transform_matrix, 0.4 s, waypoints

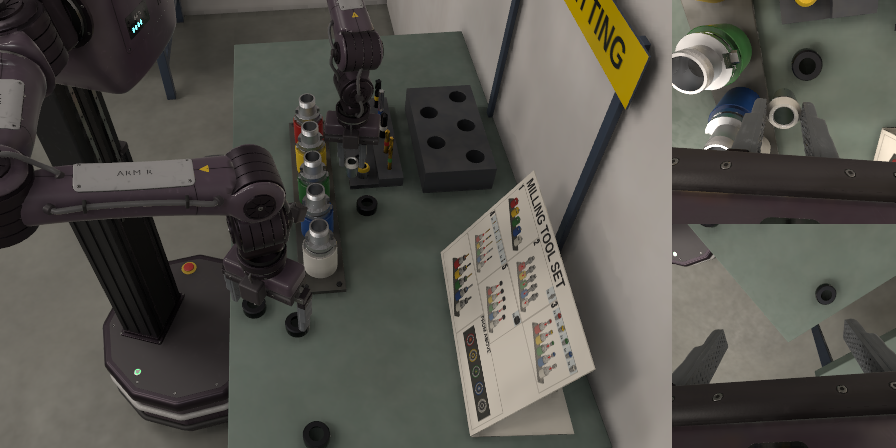R 454 -359 311, -1 0 -100, 98 -20 -1, 110. L 468 121 168, 0 0 -100, 99 15 0, 32. Base. Camera 696 -850 1174, -17 61 -78, 97 25 -1
right matrix: 0.201 0.979 -0.009 0.454 0.979 -0.201 -0.001 -0.359 -0.003 -0.008 -1.000 0.311; gripper: 0.110
left matrix: -0.145 0.989 -0.002 0.468 0.989 0.145 0.003 0.121 0.003 -0.002 -1.000 0.168; gripper: 0.032
base: 0.000 0.000 0.000

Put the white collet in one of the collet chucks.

right matrix: 0.201 0.979 -0.008 0.454 0.980 -0.201 -0.002 -0.360 -0.003 -0.007 -1.000 0.310
left matrix: 0.035 0.999 0.000 0.453 0.999 -0.035 0.002 -0.032 0.002 0.000 -1.000 0.205; gripper: 0.022
